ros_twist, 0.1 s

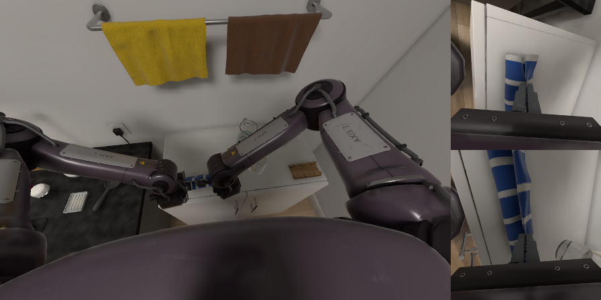R 384 -31 415, 51 1 -86, 86 1 51, 2. L 375 145 415, 51 4 -86, 86 6 51, 2. Base. Camera 125 -7 1041, 54 -6 -84, -11 -99 0

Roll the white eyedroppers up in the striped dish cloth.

right_twist: {linear: {x: -0.037, y: -0.001, z: -0.041}, angular: {x: -0.08, y: -0.22, z: 0.01}}
right_gripper: {position: 0.001}
left_twist: {linear: {x: -0.038, y: 0.004, z: -0.035}, angular: {x: -0.03, y: -0.23, z: -0.01}}
left_gripper: {position: 0.000}
cmd_vel: {linear: {x: 0.000, y: 0.000}, angular: {z: 0.00}}
